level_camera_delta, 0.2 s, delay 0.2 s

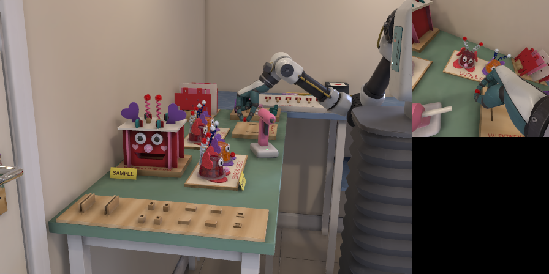R 139 346 1509, -10 97 -22, -91 0 42, 1, tips 16 35 124, 16 59 126, 7 45 66, -10 42 59, -21 41 54. Base. Camera 434, 0 27 96, 100 0 0

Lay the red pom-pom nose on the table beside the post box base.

R498567495498503501499t500505498i501494498m500500500r500500500l500500500 B500500500
